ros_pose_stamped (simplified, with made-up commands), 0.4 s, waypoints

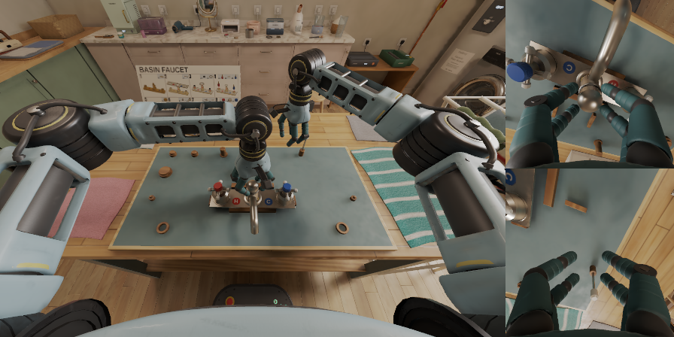R 578 -133 148, 0 1 -100, 94 34 0, 34, tips 19 -25 131, 19 25 131, -19 24 131, -19 -24 131. L 399 -1 122, -1 0 -100, -36 93 1, 30, tips 18 23 131, 19 -23 131, -19 -23 131, -19 23 131. Base. Head 0 51. Camera 131 -1 533, 63 0 -78, 0 -100 0
right_pose: {position: {x: 0.5778, y: -0.1326, z: 0.1477}, orientation: {x: -0.573, y: -0.820, z: -0.002, w: 0.002}}
right_gripper: {position: 0.0337}
right_thumb: {thumb_x: 0.0185, thumb_y: -0.0251, thumb_z: 0.1309}
right_index: {index_x: 0.0186, index_y: 0.0248, index_z: 0.1311}
right_middle: {middle_x: -0.0186, middle_y: 0.0238, middle_z: 0.1307}
right_ring: {ring_x: -0.0186, ring_y: -0.0237, ring_z: 0.1306}
left_pose: {position: {x: 0.3993, y: -0.0011, z: 0.1221}, orientation: {x: 0.185, y: -0.983, z: -0.002, w: 0.003}}
left_gripper: {position: 0.0304}
left_thumb: {thumb_x: 0.0181, thumb_y: 0.0232, thumb_z: 0.1306}
left_index: {index_x: 0.0186, index_y: -0.0234, index_z: 0.1313}
left_middle: {middle_x: -0.0186, middle_y: -0.0234, middle_z: 0.1313}
left_ring: {ring_x: -0.0186, ring_y: 0.0234, ring_z: 0.1311}
base: {forward: 0.0000, left: 0.0000, turn_left: 0.000}
head: {pan: -0.004, tilt: 0.892}

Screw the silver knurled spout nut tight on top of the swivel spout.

right_pose: {position: {x: 0.5564, y: -0.1175, z: 0.1479}, orientation: {x: -0.543, y: -0.840, z: -0.001, w: 0.003}}
right_thumb: {thumb_x: 0.0185, thumb_y: -0.0249, thumb_z: 0.1308}
right_index: {index_x: 0.0186, index_y: 0.0250, index_z: 0.1306}
right_middle: {middle_x: -0.0186, middle_y: 0.0241, middle_z: 0.1308}
right_ring: {ring_x: -0.0186, ring_y: -0.0231, ring_z: 0.1305}
left_pose: {position: {x: 0.4018, y: 0.0285, z: 0.1639}, orientation: {x: 0.293, y: -0.956, z: -0.001, w: -0.001}}
left_gripper: {position: 0.0352}
left_thumb: {thumb_x: 0.0181, thumb_y: 0.0282, thumb_z: 0.1316}
left_index: {index_x: 0.0186, index_y: -0.0280, index_z: 0.1313}
left_middle: {middle_x: -0.0186, middle_y: -0.0280, middle_z: 0.1313}
left_ring: {ring_x: -0.0186, ring_y: 0.0281, ring_z: 0.1311}
base: {forward: 0.0000, left: -0.0001, turn_left: 0.000}
